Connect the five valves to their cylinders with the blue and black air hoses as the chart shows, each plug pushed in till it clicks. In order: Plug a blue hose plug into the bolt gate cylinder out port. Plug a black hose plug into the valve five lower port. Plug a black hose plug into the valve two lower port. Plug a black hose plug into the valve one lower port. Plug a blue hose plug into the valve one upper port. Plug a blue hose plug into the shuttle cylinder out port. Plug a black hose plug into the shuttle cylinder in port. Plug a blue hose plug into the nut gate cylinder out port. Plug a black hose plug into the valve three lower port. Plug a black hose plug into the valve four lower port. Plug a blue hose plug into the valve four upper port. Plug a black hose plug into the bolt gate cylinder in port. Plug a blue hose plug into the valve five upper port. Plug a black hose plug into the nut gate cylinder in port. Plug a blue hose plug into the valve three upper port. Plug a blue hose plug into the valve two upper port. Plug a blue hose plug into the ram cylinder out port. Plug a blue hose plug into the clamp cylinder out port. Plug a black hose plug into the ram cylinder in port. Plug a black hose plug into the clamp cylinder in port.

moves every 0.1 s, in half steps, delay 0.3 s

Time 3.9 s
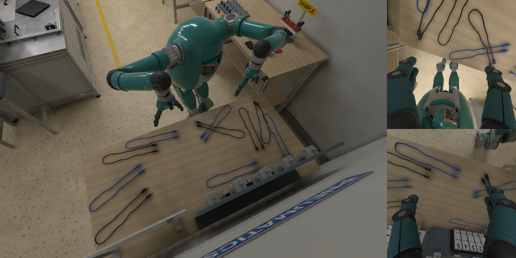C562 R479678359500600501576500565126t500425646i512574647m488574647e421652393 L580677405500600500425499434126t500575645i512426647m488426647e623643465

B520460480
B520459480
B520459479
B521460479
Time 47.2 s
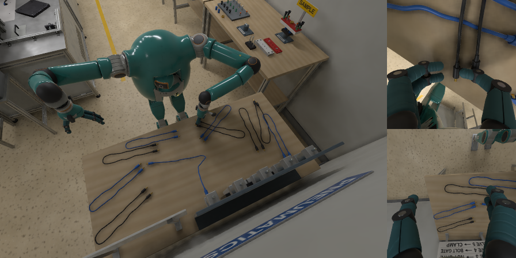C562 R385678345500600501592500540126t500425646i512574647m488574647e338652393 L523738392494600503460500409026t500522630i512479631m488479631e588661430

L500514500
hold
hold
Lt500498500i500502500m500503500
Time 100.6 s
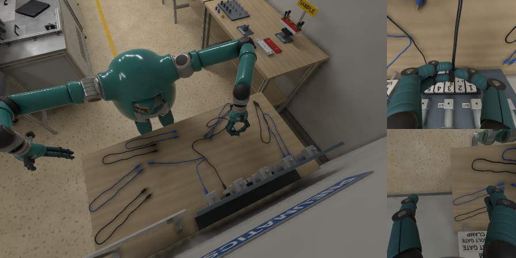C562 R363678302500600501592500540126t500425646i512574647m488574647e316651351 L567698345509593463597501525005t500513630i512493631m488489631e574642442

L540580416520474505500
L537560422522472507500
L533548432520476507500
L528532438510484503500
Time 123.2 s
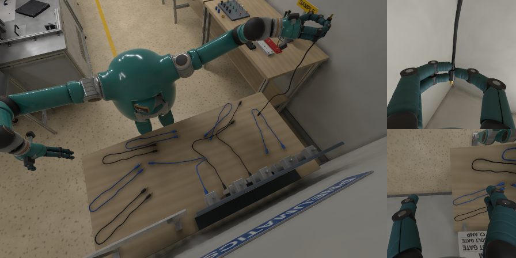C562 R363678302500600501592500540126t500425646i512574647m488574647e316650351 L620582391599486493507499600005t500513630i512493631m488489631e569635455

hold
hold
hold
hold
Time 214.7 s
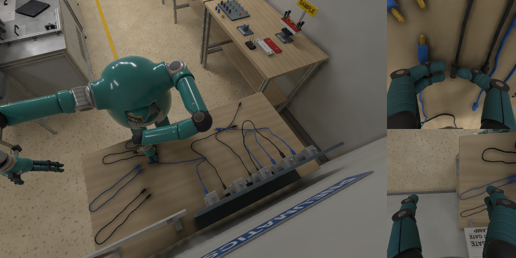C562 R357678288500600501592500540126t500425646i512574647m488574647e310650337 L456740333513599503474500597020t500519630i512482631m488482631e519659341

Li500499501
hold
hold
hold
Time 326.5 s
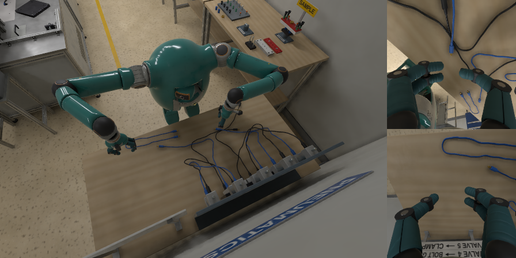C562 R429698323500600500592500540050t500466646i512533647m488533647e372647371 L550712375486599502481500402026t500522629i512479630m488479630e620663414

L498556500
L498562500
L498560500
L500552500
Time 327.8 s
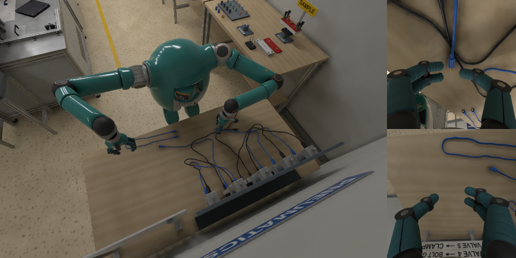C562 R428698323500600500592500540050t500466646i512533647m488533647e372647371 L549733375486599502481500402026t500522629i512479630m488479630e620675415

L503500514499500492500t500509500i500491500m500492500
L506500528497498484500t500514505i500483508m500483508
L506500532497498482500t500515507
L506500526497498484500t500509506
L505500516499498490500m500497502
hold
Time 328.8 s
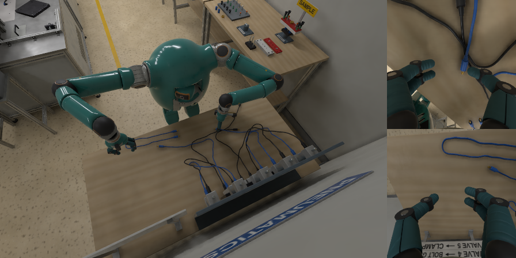C562 R428698323500600500592500540050t500466646i512533647m488533647e372647371 L551733382500600500482500402059t500538637i512462638m488462639e620674413

L500510500
L500518500
L500518500
L500514500
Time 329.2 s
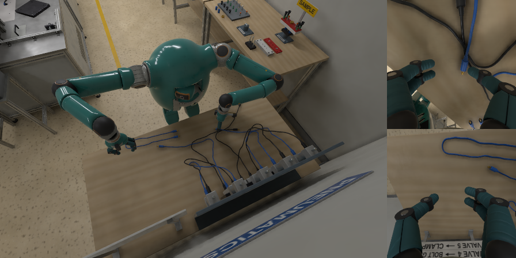C562 R428698323500600500592500540050t500466646i512533647m488533647e372647371 L551734382500600500482500402060t500539637i512462638m488462639e619674413

L501508508
L503504518
L505502522
L503498520i500504494m500504494
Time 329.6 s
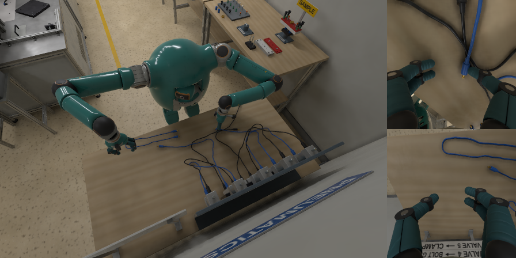C562 R428698323500600500592500540050t500466646i512533647m488533647e372647371 L551737382500600500482500402060t500539637i512462638m488462639e620676414

L501488510i500512492m500512492
L498478498i500512493m500512493
L495480484501500508500i500510497m500510497
L494490476503500514500m500506499
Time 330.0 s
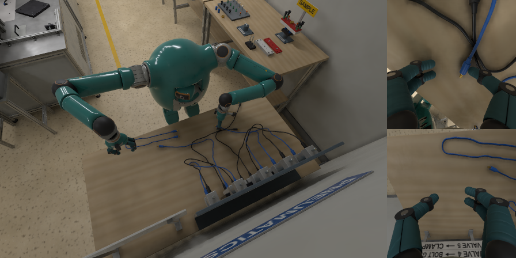C562 R428698324500600500592500540050t500466646i512533647m488533647e372647371 L552737386500600500482500402057t500539637i512465635m488465635e621676416

L492496473503500518500t500498499i500501500m500501500
L492496475503500516500t500492496i500503499m500503499
L495498484501500510500t500496495i500502500m500502500
Lt500489494
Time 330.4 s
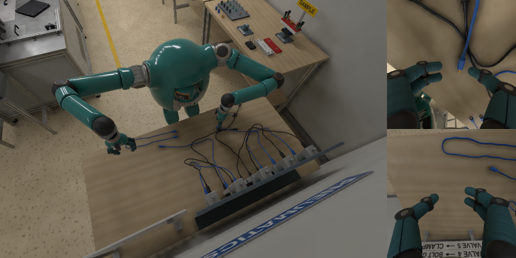C562 R428698323500600500592500540050t500466646i512533647m488533647e372647371 L551733382493600501482500402045t500539637i512477630m488477631e621674416

Lt500489496m500501500
Lt500500499i500501500m500501500
Lt500496497i500506498m500506498
Lt500497499i500500501m500501500
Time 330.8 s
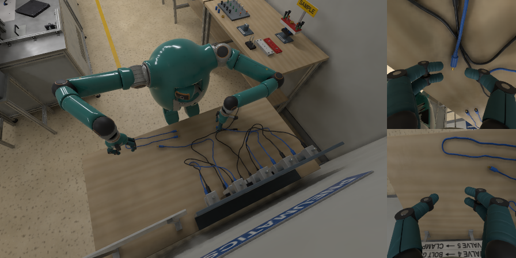C562 R428698323500600500592500540050t500466646i512533647m488533647e372647371 L549733380487599502482500402034t500529631i512479630m488478631e622675417

Lt500495498i500502499m500502499
Lt500497501i500498501m500497501
Lm500498501
Li500498501
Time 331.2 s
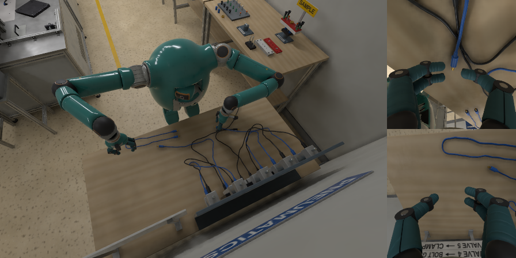C562 R428698323500600500592500540050t500466646i512533647m488533647e372647371 L549733380487599502482500402026t500524629i512481630m488481630e622675417

hold
L502504498500502498500
L506506498498504494500
L506508498499504492500
L506508498499504492500
L506508496499504492500
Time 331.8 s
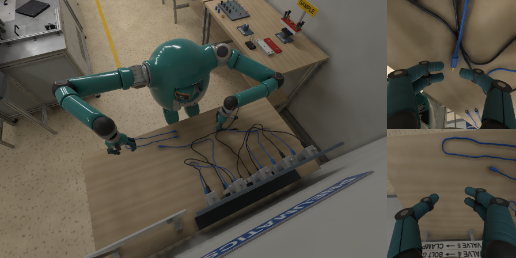C562 R428698323500600500592500540050t500466646i512533647m488533647e372647371 L550733379487599502482500402025t500522630i512479631m488479631e622675417

L506508498499504492500
L506508498499504492500
L504508498498502494500
L502510498
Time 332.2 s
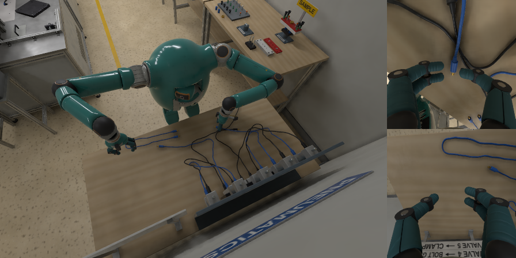C562 R428698323500600500592500540050t500466646i512533647m488533647e372647371 L552735379494600501478500402025t500522630i512479631m488479631e620675415

L502510500
L502510500
L500510500
L500510500
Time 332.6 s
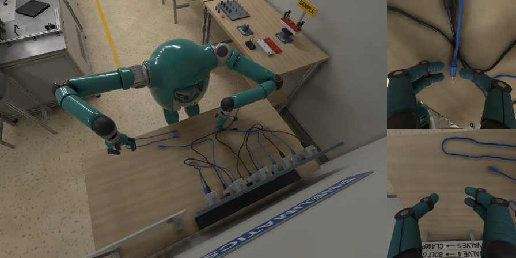C562 R428698323500600500592500540050t500466646i512533647m488533647e372647371 L552737379497600500477500403025t500522630i512479631m488479631e620676414

L500508502
L502504506
L501500508e504492502
L501500508e504490502
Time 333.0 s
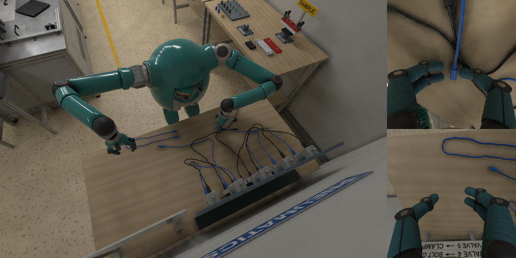C562 R428698323500600500592500540050t500466646i512533647m488533647e372647371 L552739379497600500477500403025t500522630i512479631m488479631e620677414

L501500508e504496504
L501500508
L502504506
L502508504
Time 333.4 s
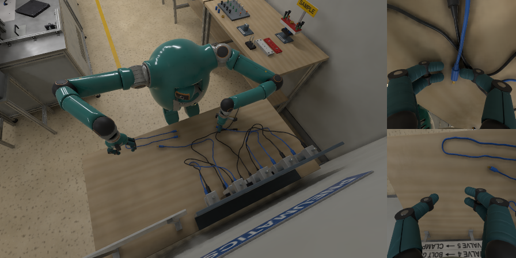C562 R428698323500600500592500540050t500466646i512533647m488533647e372647371 L553740380497600500477500403025t500522630i512479631m488479631e620676415

L500510502
L500512500
L500500500
hold
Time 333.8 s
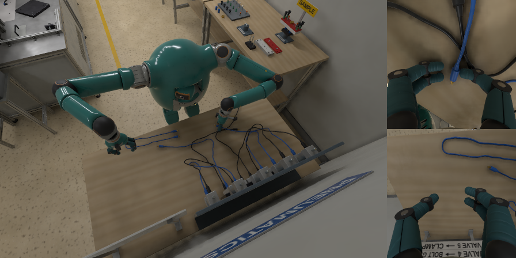C562 R428698323500600500592500540050t500466646i512533647m488533647e372647371 L553740381497600500477500403025t500522630i512479631m488479631e621677416

hold
hold
hold
hold
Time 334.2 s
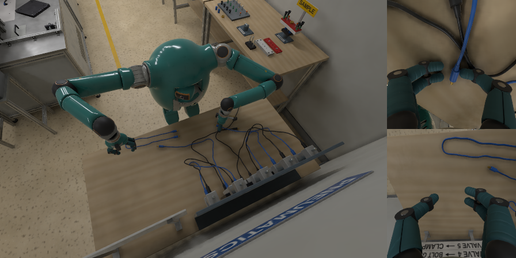C562 R428698323500600500592500540050t500466646i512533647m488533647e372647371 L553741381497600500477500403026t500522630i512479631m488479631e621677416

L500498500
Lt500495500i500504500m500504500
L500498500t500494500i500505500m500505500
Li500505500m500505500
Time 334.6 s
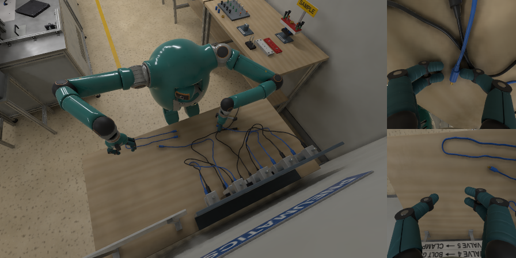C562 R428698323500600500592500540050t500466646i512533647m488533647e372647371 L553741381497600500477500403026t500522630i512479631m488479631e621677416

Lt500497500i500505500m500505500
Lt500497500i500505500m500505500
Lt500497500i500505500m500505500
Lt500501500i500505500m500501500
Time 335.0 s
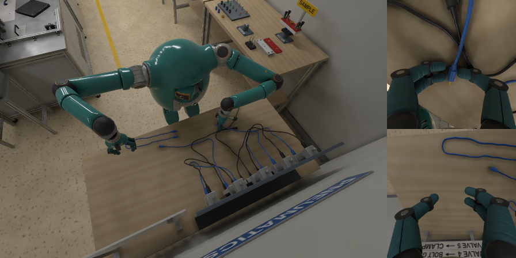C562 R428698323500600500592500540050t500466646i512533647m488533647e372647371 L553740381497600500477500403017t500517630i512483631m488483631e621677416

Li500505500m500499500
Lt500499499i500501499m500501499
Lt500493496i500503497m500506497
Lt500490495i500505496m500508496
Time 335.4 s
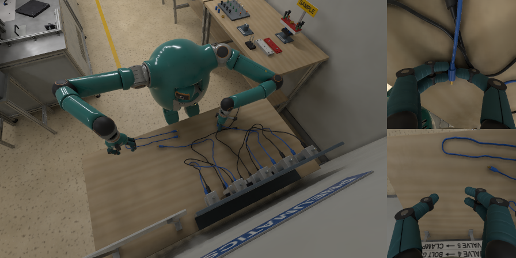C562 R428698323500600500592500540050t500466646i512533647m488533647e372647371 L553740381497600500477500403010t500516630i512489631m488488631e621677416

Lt500493497i500505498m500506498
Lt500492496i500506497m500507497
Lt500490495i500508496m500509496
hold
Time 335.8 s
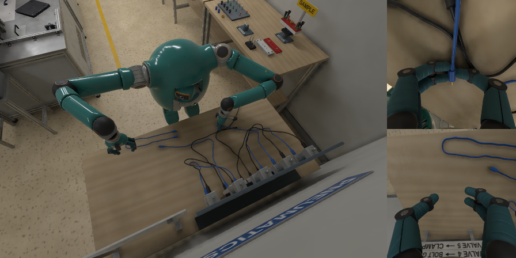C562 R428698323500600500592500540050t500466646i512533647m488533647e372647371 L553740381497600500477500403007t500514629i512490630m488489630e621677416

hold
Li500508496
hold
hold
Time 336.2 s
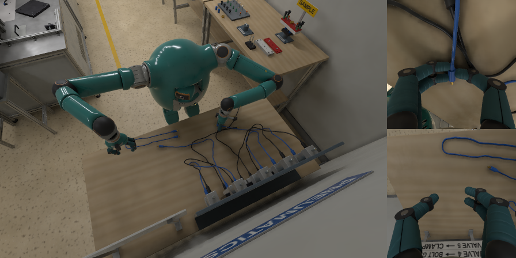C562 R428698323500600500592500540050t500466646i512533647m488533647e372647371 L553740381497600500477500403006t500514629i512490630m488489630e621677416

hold
L500482500
L500462500
L500438498
L500420498500498500500
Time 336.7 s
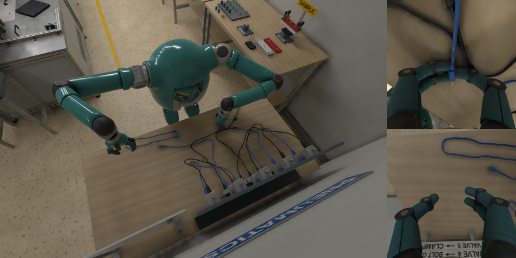C562 R428698323500600500592500540050t500466646i512533647m488533647e372647371 L553740381497600500477500403006t500514629i512491630m488489630e621677416

L500402496502486500500
L501390492502472502500t500489494i500509495m500510495
L505382482500460504500t500488493i500510495m500511495
L508382468500452504500t500487492i500511494m500512494
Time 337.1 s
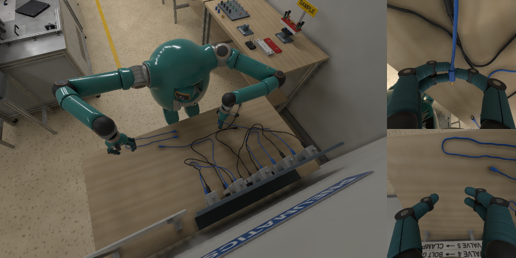C562 R428698323500600500592500540050t500466646i512533647m488533647e372647371 L553728381498600500478499403006t500514629i512491630m488489630e621669415

L511388449502446504500t500486491i500512493m500513493e487436491
L515398429502444504500
L520412411500440504500t500487492i500511494m500511494
L522428401498436504500t500489494i500509495m500510495
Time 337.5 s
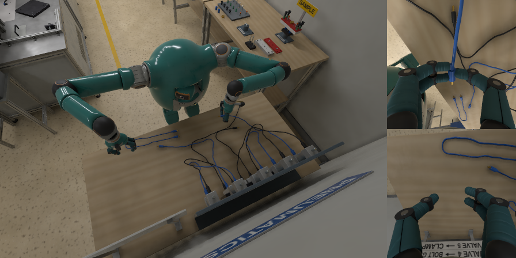C562 R428698324500600500592500540050t500466646i512533647m488533647e372647371 L554703377495600499505499400006t500513629i512491630m488490631e621656416

L523438391498434504500t500488493i500510495m500511494
L523446387496432502500t500486491i500511493m500512493e459468457
L525450387496432502500i500512493m500513493e451464455
L526458385494432502500
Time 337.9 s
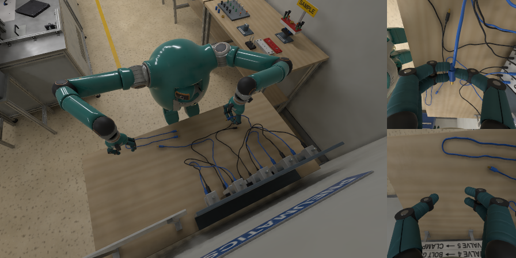C562 R428698323500600500592500540050t500466646i512533647m488533647e372647371 L558684360493600496548500412006t500513629i512491630m488490631e616646410

L526488385494432502500
L523530391494432500500
L517574417494434500500
L512608447494436500500e495544482
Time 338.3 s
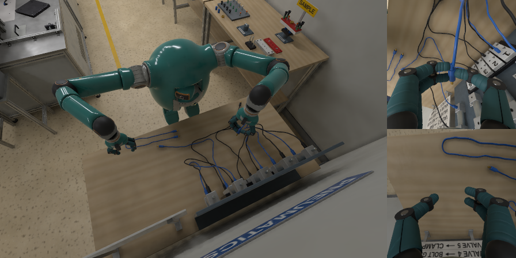C562 R428698323500600500592500540050t500466646i512533647m488533647e372647371 L563672335493599491584501446005t500513629i512491630m488490631e606640400

L510626465494440498500e505552488
L508624470494446498500e501554488
L506614470494454500500e495554486
L506598466494462500500e487546483
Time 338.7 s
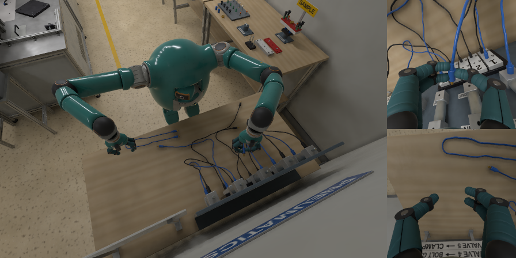C562 R428698323500600500592500540050t500466646i512533647m488533647e372647371 L567689317499599486600500498005t500513629i512491630m488490631e599648391

L512582465498470500500
L514560463498480500500
L514538463498490498500
L512522469
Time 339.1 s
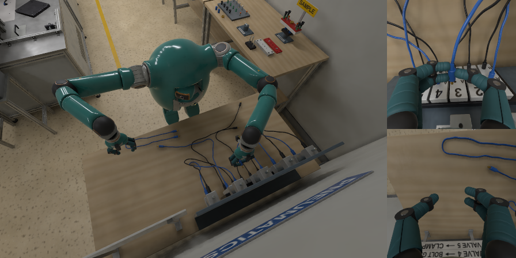C562 R428698323500600500592500540050t500466646i512533647m488533647e372647371 L569710311505598483596500528005t500513629i512491630m488490631e597656389

L509508481t500487492i500511494m500512493
Lt500490494i500509495m500509495
hold
hold
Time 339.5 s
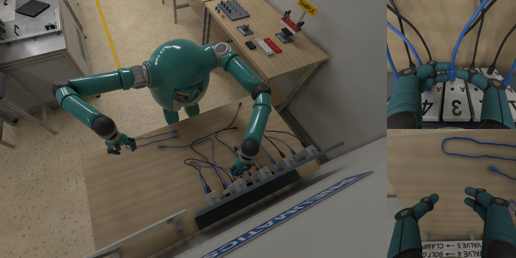C562 R428698323500600500592500540050t500466646i512533647m488533647e372647371 L572719303507598484593500537005t500513629i512491630m488490631e591662384

hold
hold
hold
hold
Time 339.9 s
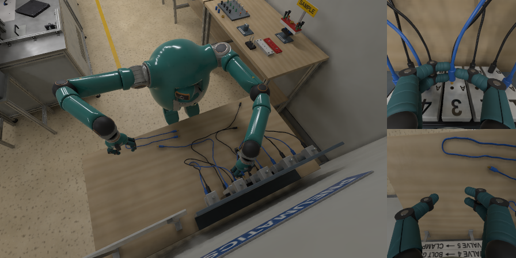C562 R428698323500600500592500540050t500466646i512533647m488533647e372647371 L572720302507598483593499537006t500513629i512491630m488490631e590662384

L500498500
L500494498
L502490496500502500500
L502490494
L503496492
L503502492
L505504492
